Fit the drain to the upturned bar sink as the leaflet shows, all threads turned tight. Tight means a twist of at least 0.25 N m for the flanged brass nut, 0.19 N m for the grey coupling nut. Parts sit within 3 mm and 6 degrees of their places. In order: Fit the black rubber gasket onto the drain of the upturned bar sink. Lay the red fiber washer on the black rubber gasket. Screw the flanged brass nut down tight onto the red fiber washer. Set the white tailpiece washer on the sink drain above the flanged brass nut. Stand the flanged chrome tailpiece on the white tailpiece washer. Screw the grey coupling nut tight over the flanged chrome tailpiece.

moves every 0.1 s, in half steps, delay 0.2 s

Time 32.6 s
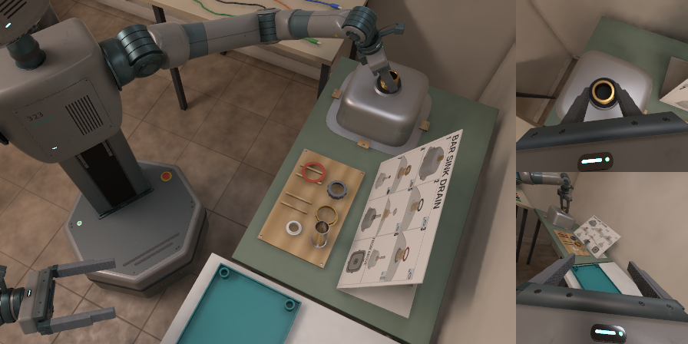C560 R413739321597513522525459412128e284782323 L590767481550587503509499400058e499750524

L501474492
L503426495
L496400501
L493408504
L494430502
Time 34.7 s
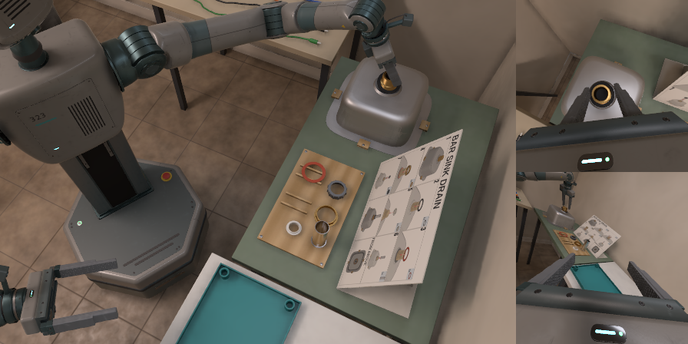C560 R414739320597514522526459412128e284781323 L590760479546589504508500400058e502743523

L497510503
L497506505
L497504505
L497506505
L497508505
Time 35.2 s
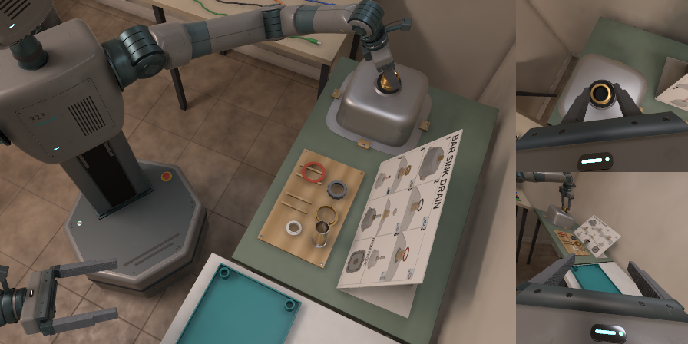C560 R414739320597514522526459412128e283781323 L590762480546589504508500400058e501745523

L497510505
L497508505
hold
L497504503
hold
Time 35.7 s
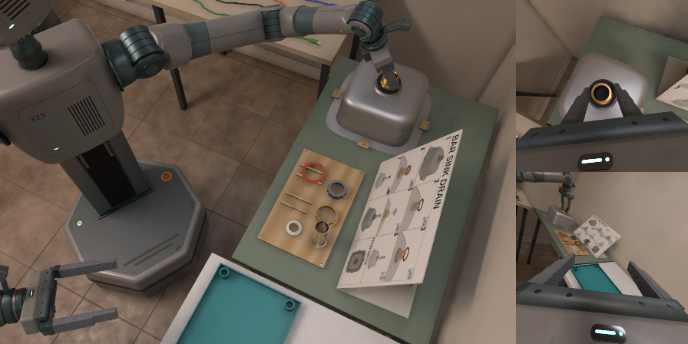C560 R414739320597514522526459412128e284781323 L590763480546589504508500400058e501746524

hold
hold
hold
L498504501
L498508501
L497512503
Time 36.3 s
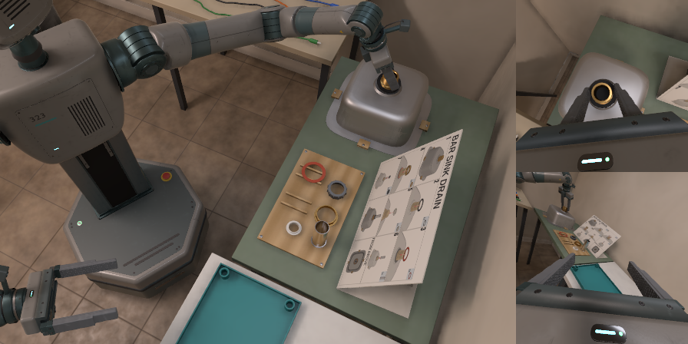C560 R414739320597514522526459412128e284781323 L590764480546589504508500400058e501746524

L497516503
L498516501
L498516501
L498518501
L498522501
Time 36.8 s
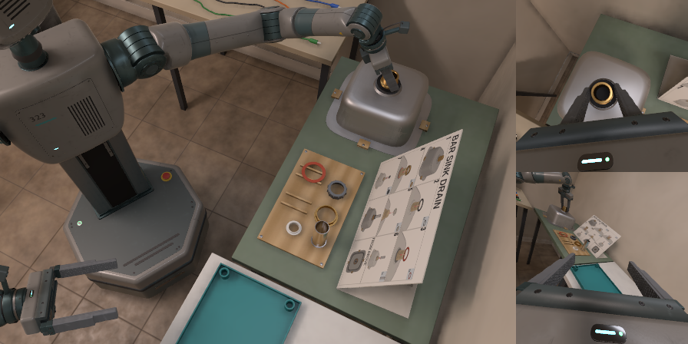C560 R414739320597514522526459412128e284781323 L590766480546589504508500400058e500747524

L498524501
L498522501
hold
hold
hold
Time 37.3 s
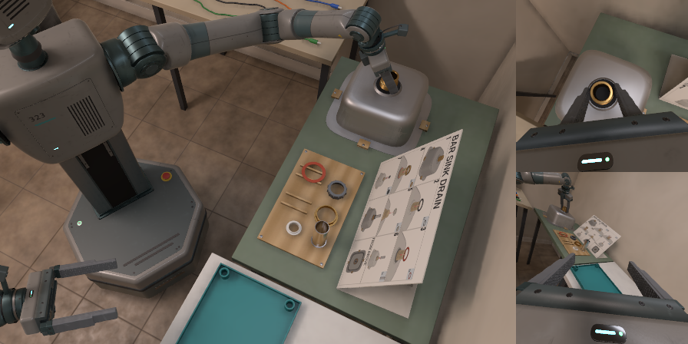C560 R414739320597514522526459412128e284781323 L590768480547588504508500400058e500749524

L498502501
L498486501
L497452500
L492418497500500500526
L476404481499504498500
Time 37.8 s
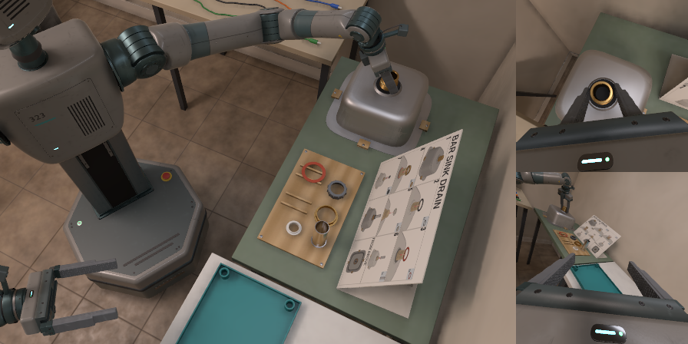C560 R414739320597514522526459412128e284782323 L590767480546589504508500400058e500748524

L456416462499506498500
L432446435500512500500
L414470414500516500500e504478505
L398490398500520500500e499478511
L388502391500522500500
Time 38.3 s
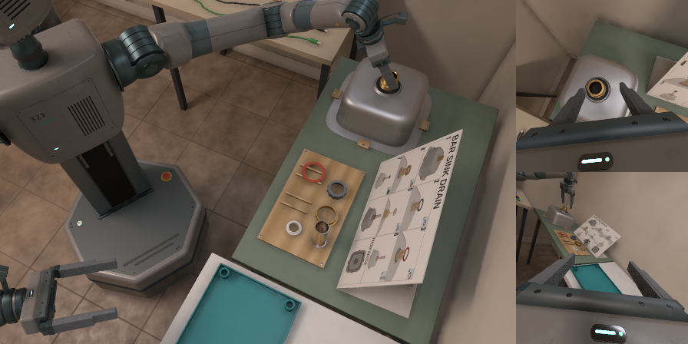C560 R414739320597514522526459412128e283781323 L582753472547588501503500400084e503741523

L384516389498524501500
L385530388500524503500
L389546392500524503500
L392560395498524501500
L397574401498524501500
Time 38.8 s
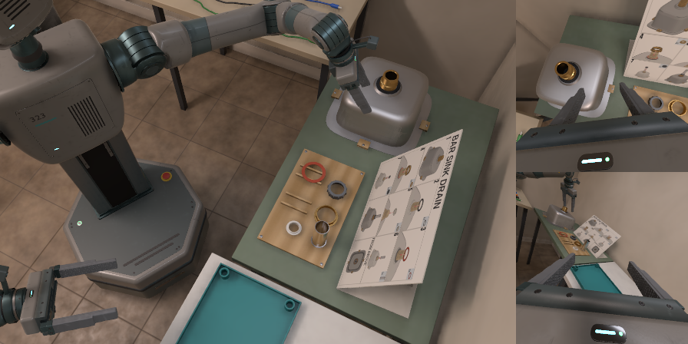C560 R414739320597514522526459412128e284782323 L562756451547588495488501401084e503738523

L400586404498524501500e506484498
L404594406498524501500e510470494
L405596407498524501500e518446487
L408598410498524501500e526418478
L413594416497522503500e533380465
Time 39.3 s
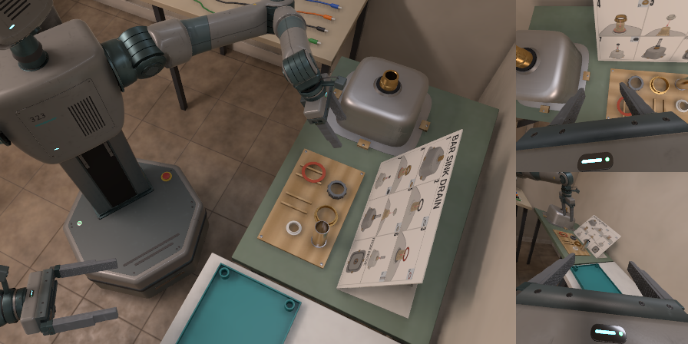C560 R414739320597514522526459412128e284781323 L544772433546588488474501403084e505734522

L430586436497518503500e532376458
L450572458498512504500e524388458
L470554478e516424467
L486534491e510456478
L493518498498502501500e504480489
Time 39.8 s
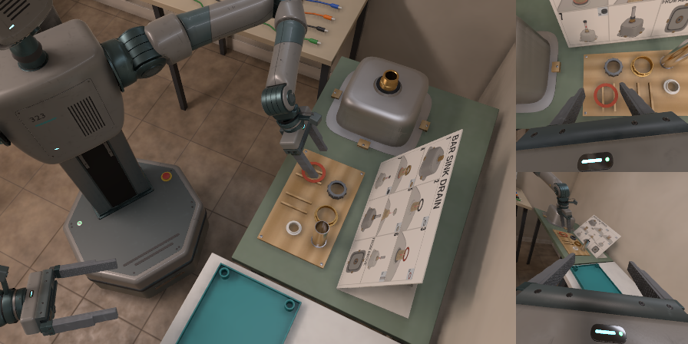C560 R414739320597514522526459412128e284781323 L532788421544588484464501407084e510714516

hold
hold
hold
hold
L498498501
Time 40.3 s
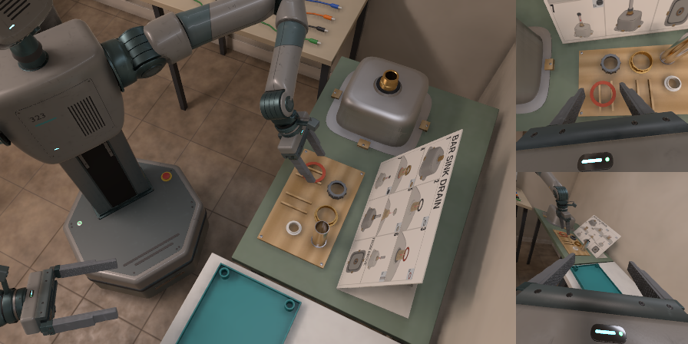C560 R414739320597514522526459412128e284781323 L531790420544588483463500407084e510712515

hold
hold
L500498503
hold
hold
L498498501
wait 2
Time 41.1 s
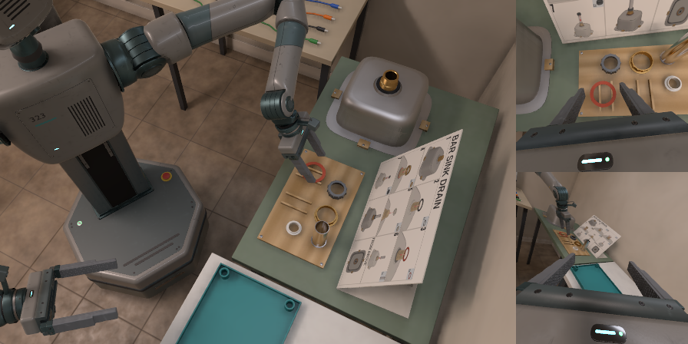C560 R414739320597514522526459412128e284781323 L532790421544588483463500407084e510712515

hold
L497508503
L497518503
L497530503500502500500
L497534503
L498530501
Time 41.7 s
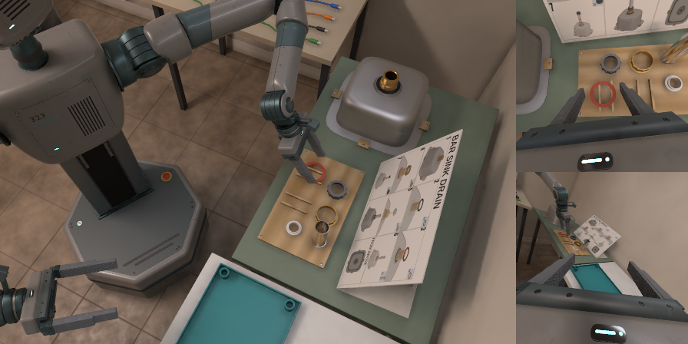C560 R414739320597514522526459412128e284781323 L532792421544588483463500407084e511711514

L498520501
L498510501
hold
L497500503
L497498503500500500483
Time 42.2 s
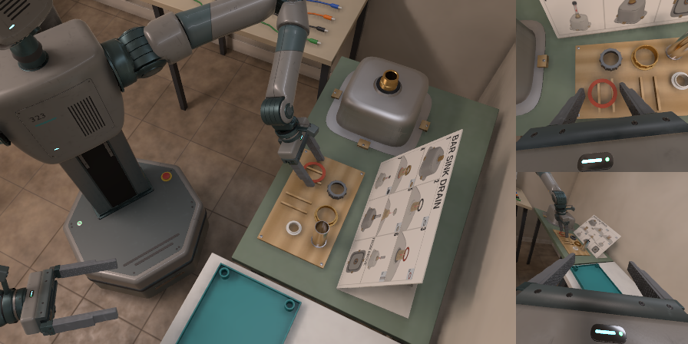C560 R414739320597514522526459412128e284781323 L532797421544588482463500407084e511709512

hold
hold
L498498501
L498498501500500500495
hold
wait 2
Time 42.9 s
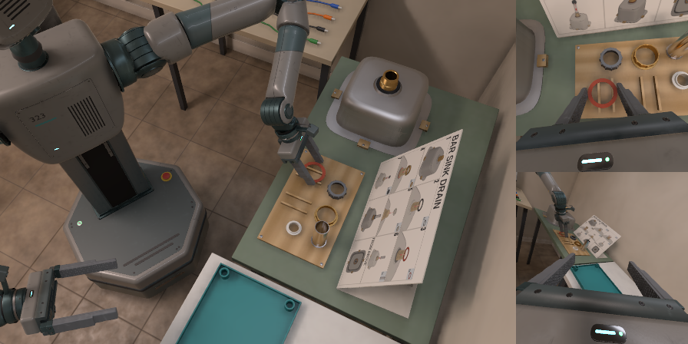C560 R414739320597514522526459412128e284781323 L531797421544588482463500407071e511709512

L498486501
L500470503
L501440504500498500500
L506412510
L522396526499494498500e476604542
L540392545500490500500e474618537
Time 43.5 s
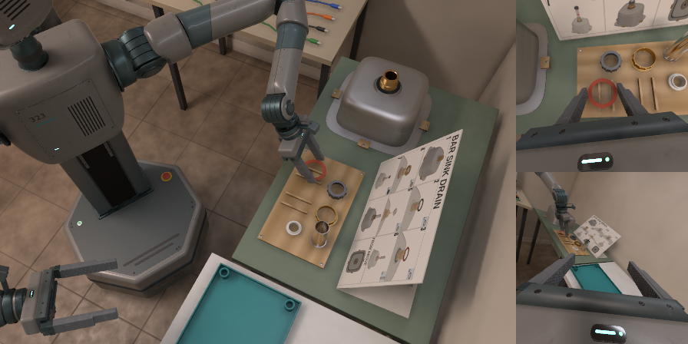C560 R414739320597514522526459412128e284781323 L532791421543588483463500407071e510714516

L562404568502484499500e471614536
L576414587502480499500e470596529
L587424596502478499500
L591426601502478499500
L593428602502478499500
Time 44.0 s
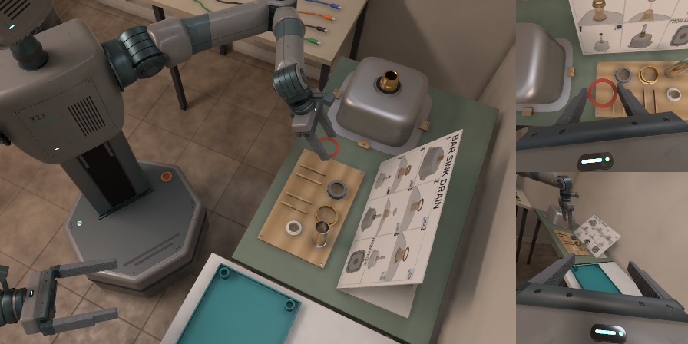C560 R414739320597514522526459412128e284781323 L543773432544588486471499404071e504736523

L593428602502476499500
L593430602502476499500
L594430601502476499500
L595434603502476499500
L597440604503476497500
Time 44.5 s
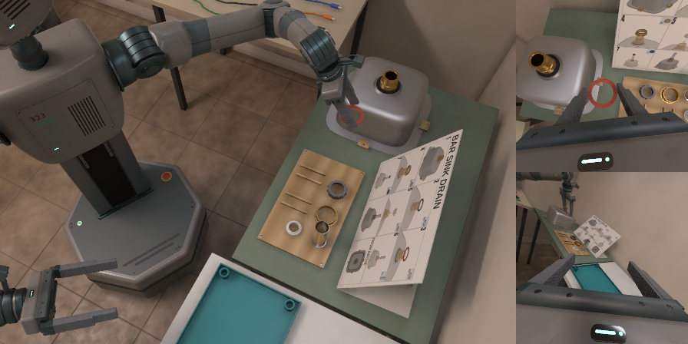C560 R414739320597514522526459412128e284781323 L561760451546589492485499401071e502742524

L599454607503476497500
L601468609503476497500
L597482604502478499500
L589492595500480497500e501484504
L569506575500484497500
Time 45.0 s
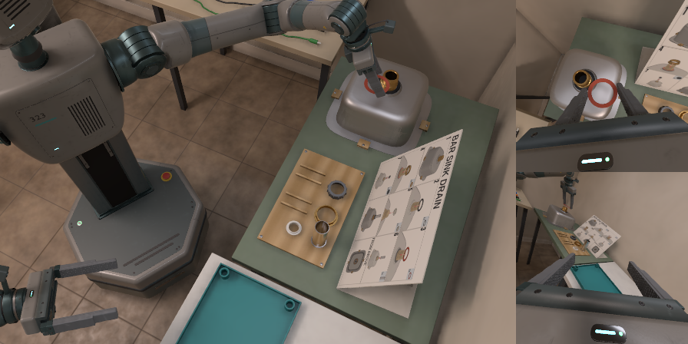C560 R414739320597514522526459412128e284782323 L580752470546589499500499400071e503739524

L548518551
L526522530
L513518515503496497500
L504510507
hold
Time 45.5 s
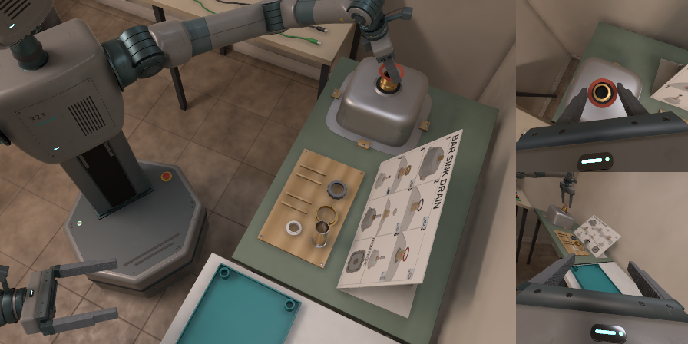C560 R414739320597514522526459412128e284781323 L589755480546588503507499400071e502739525

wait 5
L496496501
hold
hold
L497496500
hold
L497496500
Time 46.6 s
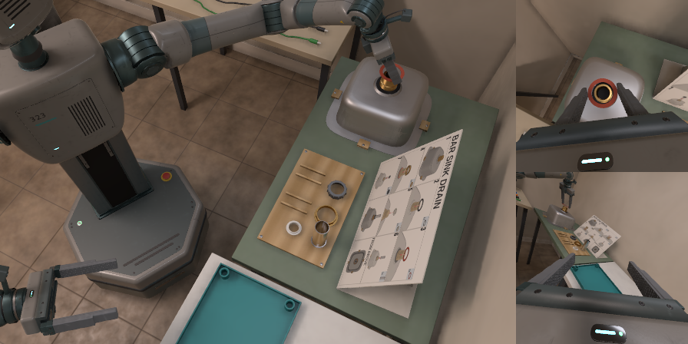C560 R414739320597514522526459412128e284781323 L589756480547588504508500400071e502740525

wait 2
L497504500
L497514500
L497528500
L497540500
L498542501
L498540501
L498532501
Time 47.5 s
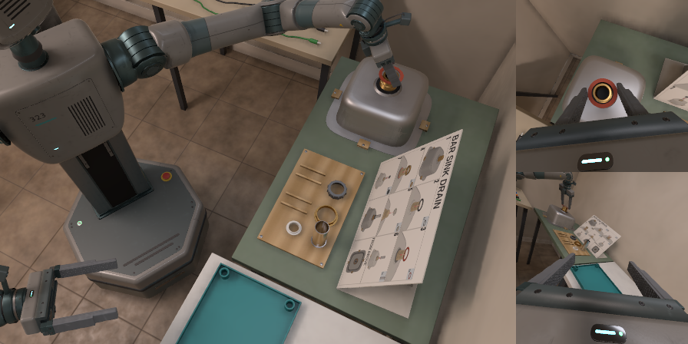C560 R414739320597514522526459412128e284781323 L589760480547588504508500400071e501743526

L496528501
L496522501
L497514500
L497508500
hold
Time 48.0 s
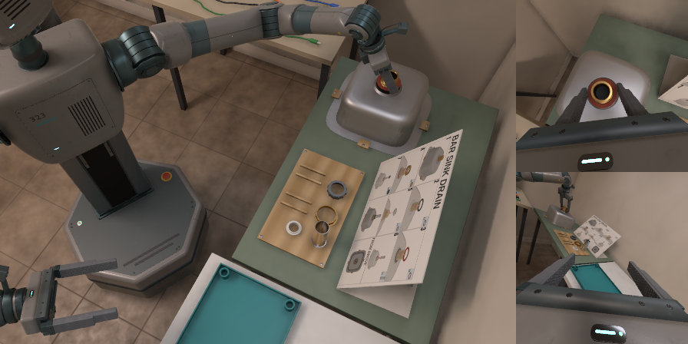C560 R414739320597514522526459412128e284781323 L589767480547588504508500400071e499746526

hold
hold
hold
L497498500498500501510
L497498500498500501509
hold
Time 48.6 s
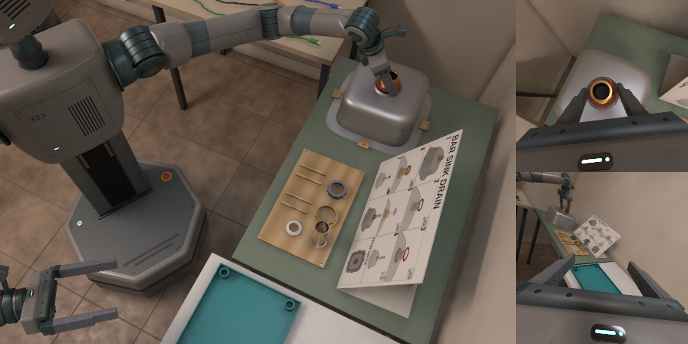C560 R414739320597514522526459412128e284781323 L589768480547588504508500400071e499746526

L498496501
hold
hold
hold
hold
L497484500
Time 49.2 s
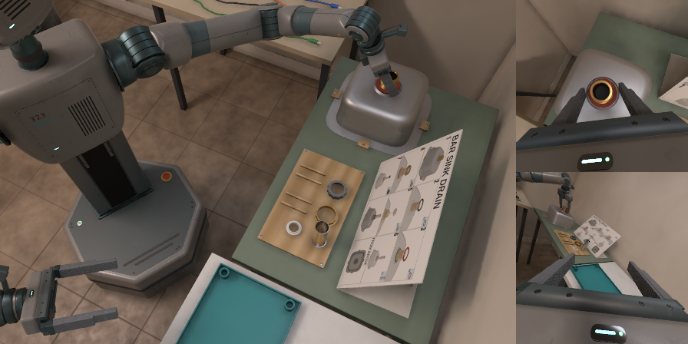C560 R414739320597514522526459412128e284781323 L589768480546589503508500400080e499746526

L497468500
L496440498
L492420491500502500496
L481418472503508503500
L468432448502514506500
L452456417505522512500
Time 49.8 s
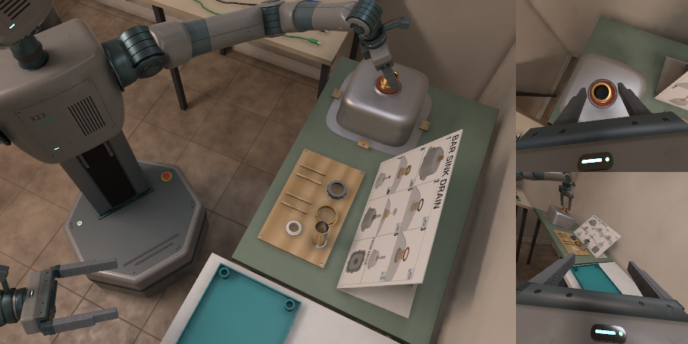C560 R414739320597514522526459412128e284781323 L589758479546589503507500400076e502741525

L438478392506528513500
L426496376507532517500
L422510369507536517500
L421522367506536519500
L422534369506536519500
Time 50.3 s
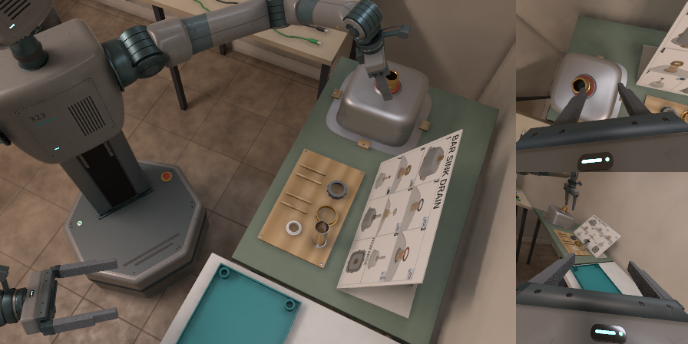C560 R414739320597514522526459412128e284781323 L578753459539592500489504401076e506728521

L422544372506536519500
L422552374507536520500e522388449
L423560376507536520500
L423562376506536522500
L425564375504536520500
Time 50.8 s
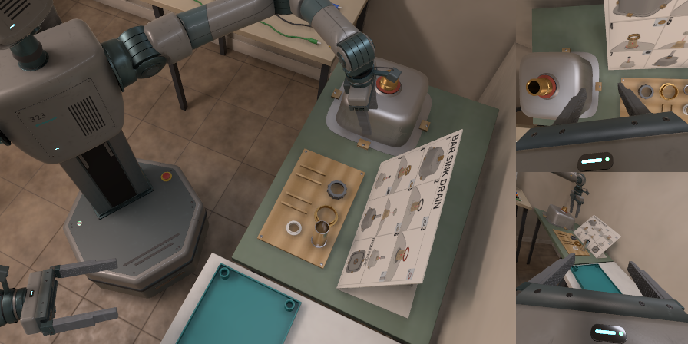C560 R414739320597514522526459412128e284782323 L564762435527596498466507406076e511707514

L425564375504536520500
L426564376504536520500e524434378
L426564376504536520500e523450368
L426564376506536519500e520466362
L424562377505536517500
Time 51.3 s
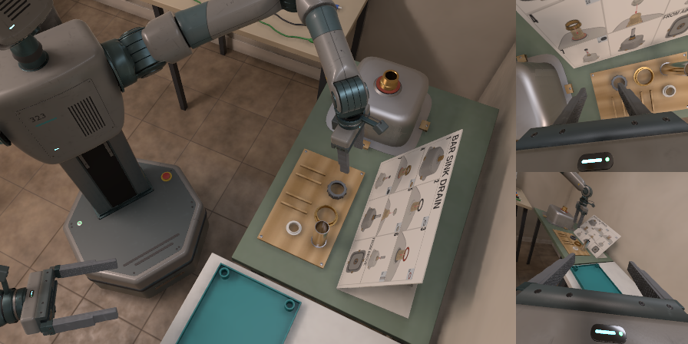C560 R414739320597514522526459412128e284782323 L551774412514599498444506417076e515691493

L427562380505534517500e509478356
L433560391503532516500e502480357
L449558417503524513500e497482378
L465552445501516510500e493486407
L481538472
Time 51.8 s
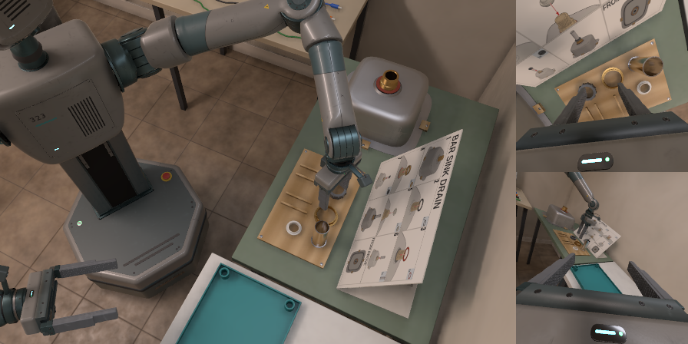C560 R414739320597514522526459412128e283781323 L538786390502600500427502431076e517685466

L491526489498504501500
hold
hold
hold
hold
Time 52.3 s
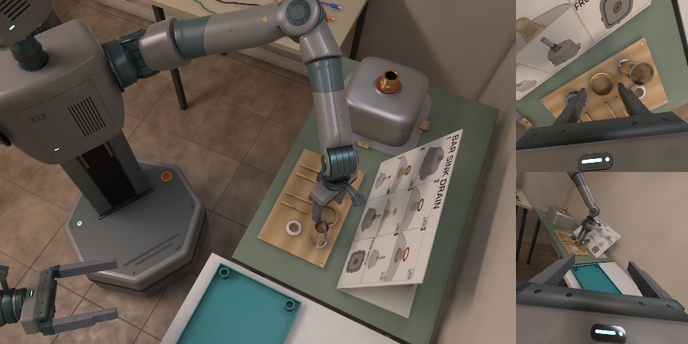C560 R414739320597514522526459412128e283782323 L536792386500600500425500434076e516685460

hold
L497508500
L499520498
L499532498
L500536500
L498532501
L498522501
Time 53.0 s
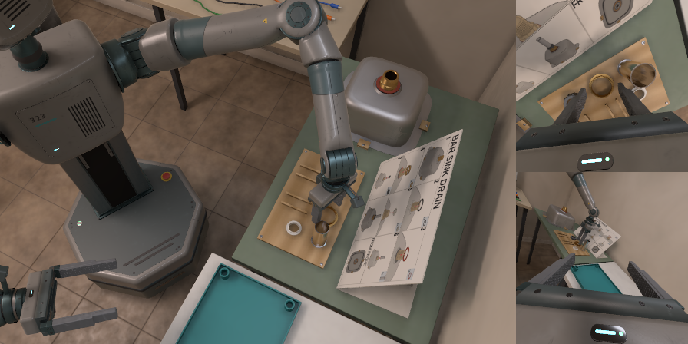C560 R414739320597514522526459412128e283782323 L536795386500600500425500434076e517686458

hold
hold
hold
L498498501500500500471
hold
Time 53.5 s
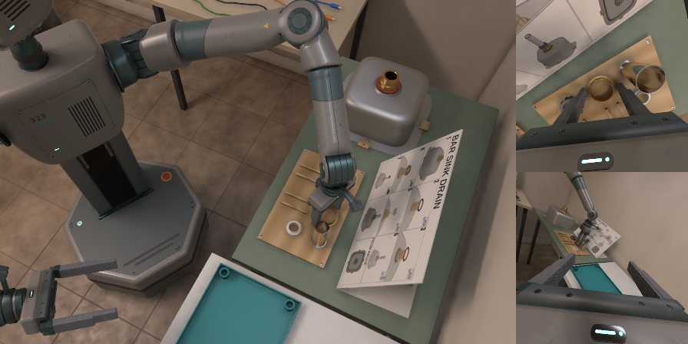C560 R414739320597514522526459412128e283782323 L536799386500600500425500434076e517687457

hold
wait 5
L498484501
L500468503500498500500
L504442510500494500500
L510424523500486500500
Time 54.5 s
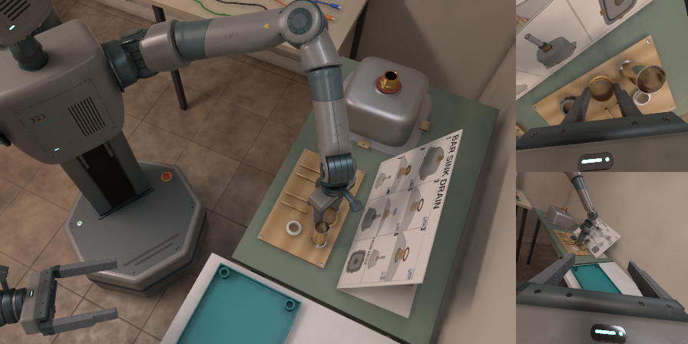C560 R414739320597514522526459412128e283782323 L536798386500600500425500434057e517687458

L520420544500474500500
L528428563500464500500e497482566
L538438576500456500500
L543444585500450500500
L547446590500448500500
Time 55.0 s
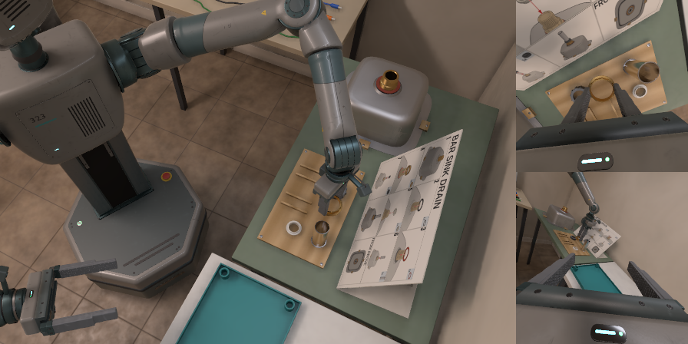C560 R414739320597514522526459412128e283781323 L540785392500600500435500424057e516682469

L547446590500446500500
L547446590501446502500
L547446590501446502500
L547446590503446500500
L548446591502448499500e489510566
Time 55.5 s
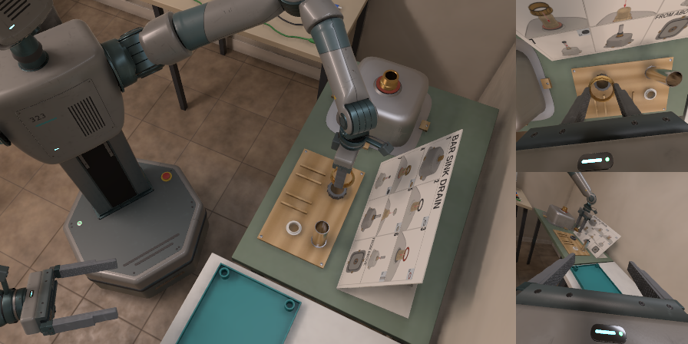C560 R414739320597514522526459412128e283781323 L549775409500600499464499407057e514681485

L545446591502448499500e489512563
L545446591502446499500e489516560
L545446591500446500500e489514555
L545446591501446502500
L547446590501446502500
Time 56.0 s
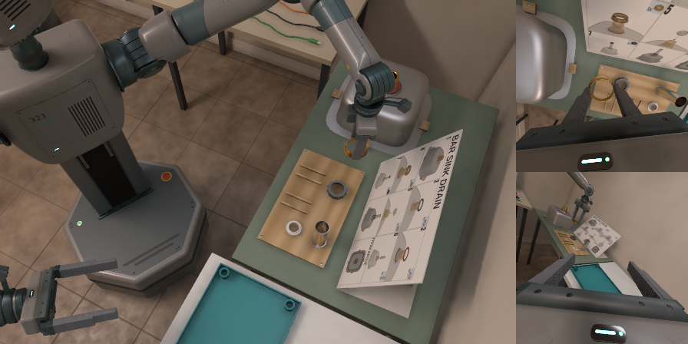C560 R414739320597514522526459412128e284782323 L558765426500600499499499400057e512684498

L548448591503446500500
L548450591502448499500
L546454592502448499500
L548462594502448499500
L548468597503446500500
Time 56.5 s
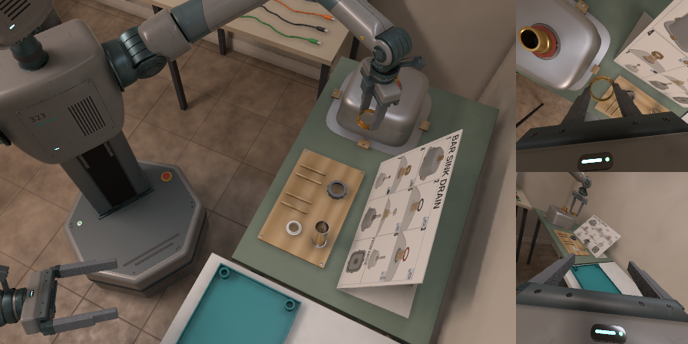C560 R414739320597514522526459412128e283782323 L568756443500600499534499406057e509686507

L549476598503446500500
L549482598502446499500e498514515
L550488600502446499500e501520513
L550492600502448499500e501516507
L548496594500450500500
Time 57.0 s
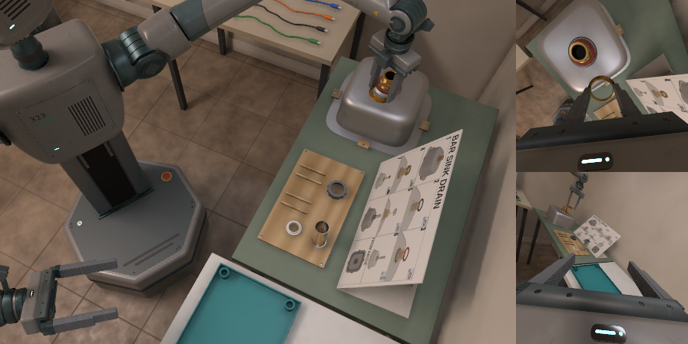C560 R414739320597514522526459412128e284782323 L578751462500600500565500424057e508688511

L543500585502456499500
L531510566502464499500
L521522545502476499500
L511524528502486499500
L505520514
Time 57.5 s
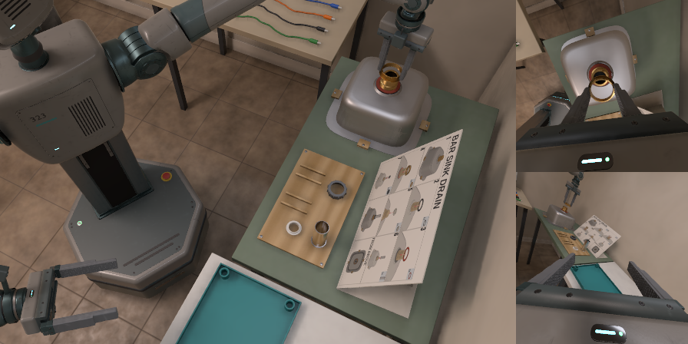C560 R414739320597514522526459412128e284782323 L586752478500600499585500447057e508691512

L500510506
hold
hold
hold
hold
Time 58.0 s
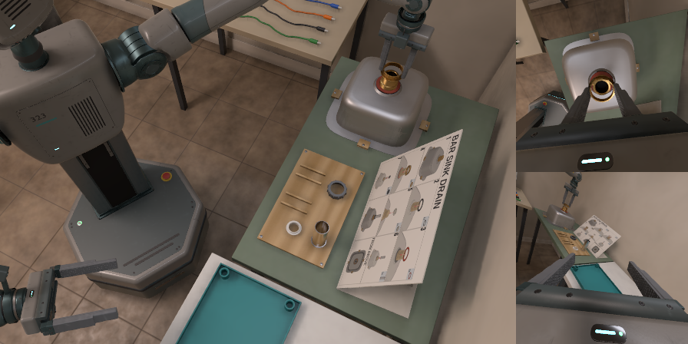C560 R414739320597514522526459412128e284782323 L588755480500600500587500451057e509692512

L496506501
L496516501
L497528503
L497538503
L496538501
L496536501
L496528501
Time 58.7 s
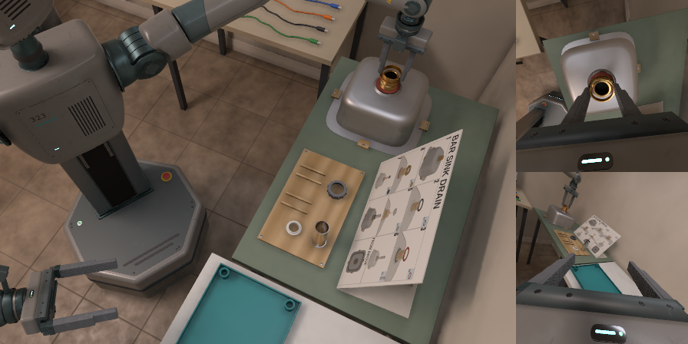C560 R414739320597514522526459412128e284782323 L588760480500600500587500451057e509695513

L496522501
L496516501
L496512501
hold
hold
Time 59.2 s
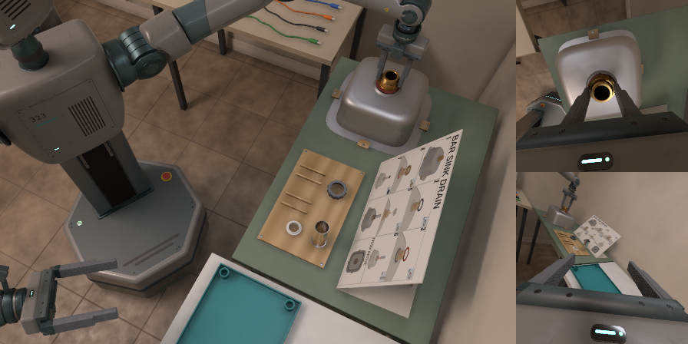C560 R414739320597514522526459412128e284782323 L588766480500600500587500451057e509698514

hold
L496502501500528500500
L496502501500558500500
L496502501500596500500
L497502503500622500500
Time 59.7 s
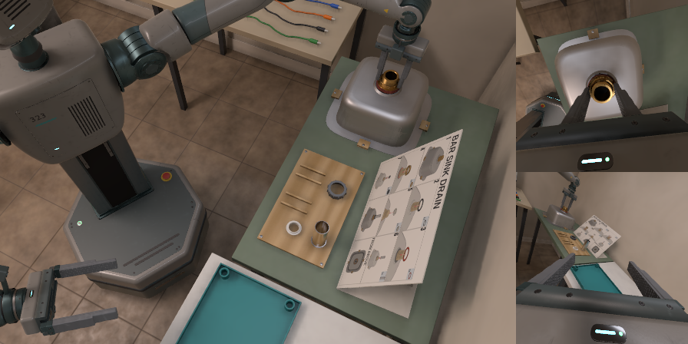C560 R414739320597514522526459412128e284782323 L588766480500600500584500446057e509698514

L497502503500638500500e501516502
L497502503500644500500
L497502500500646500500
L497502500500648500500
L497502500500648500500
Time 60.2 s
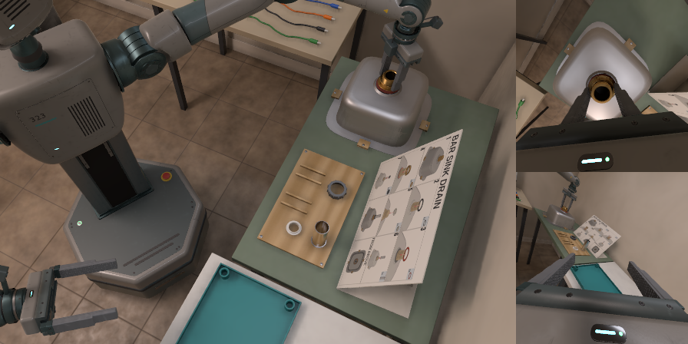C560 R414739320597514522526459412128e284782323 L588766480500600500519500402057e509700514

L497502500500650500500
L497502500500648500500
L497502500500650500500
L497502500499648498500e503518503
L497502500499650498500
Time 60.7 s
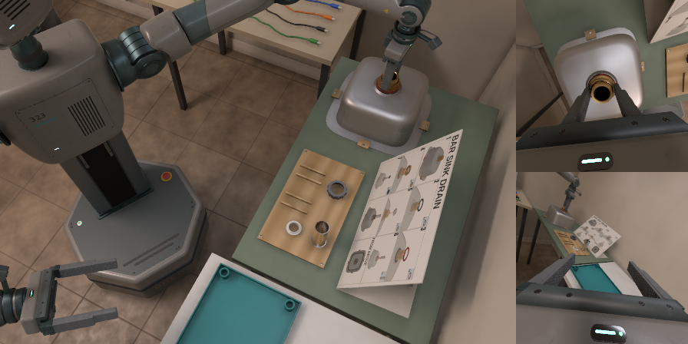C560 R414739320597514522526459412128e284782323 L588766481500600500430500429057e510700514

L497502500499648498500
L497502500500648497500
L497502500500648497500
L497502500499650498500
L497502500499650498500
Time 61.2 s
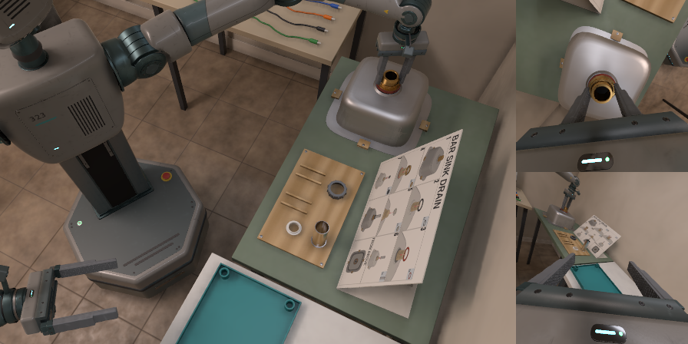C560 R414739320597514522526459412128e283781323 L588766481500600500402500518057e510702514

L496502498499650498500
L496502498499648498500
L496502498499646498500e501514502
L494502500499634498500
L494502500499614498500
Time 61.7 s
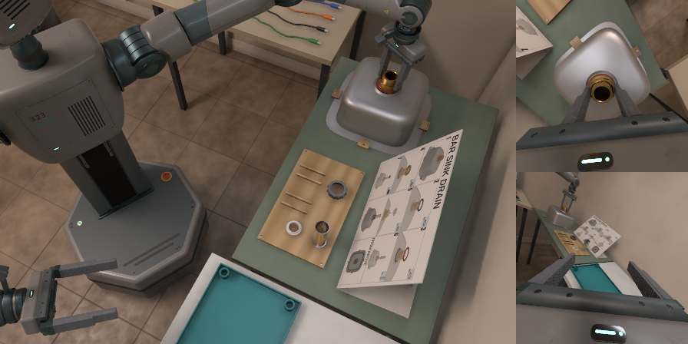C560 R414739320597514522526459412128e283781323 L588766480500600500460500592057e510702514

L496502501499578498500
hold
L496502501500520500500
hold
hold
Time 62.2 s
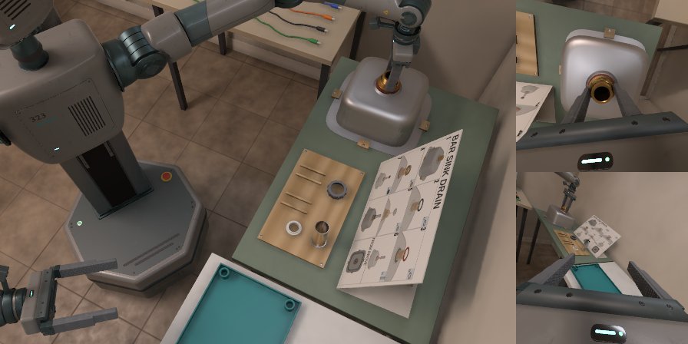C560 R414739320597514522526459412128e283782323 L588766480500600500519500598057e510704514

hold
L496498501500500500500
hold
hold
hold
L496496501
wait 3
L496496501500500500513
hold
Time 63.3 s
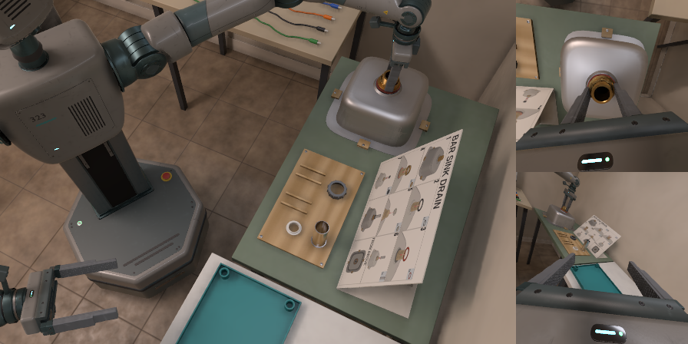C560 R414739320597514522526459412128e284782323 L588766480500600500521500598057e510703514

hold
L496498501500490500500
L496498501500476500500
L496498501500444500500
L496498501499406498500
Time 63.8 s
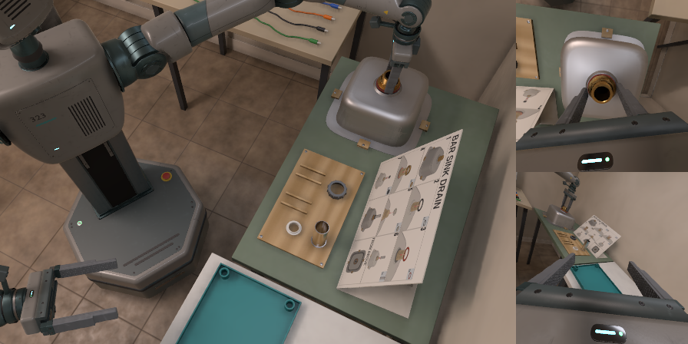C560 R414739320597514522526459412128e283782323 L588766480500600500519500598070e510703514

L496498501499376498500
L496498501499358498500
L496496501498350501500e502498496
L496496501498348501500
L496496501498346501500
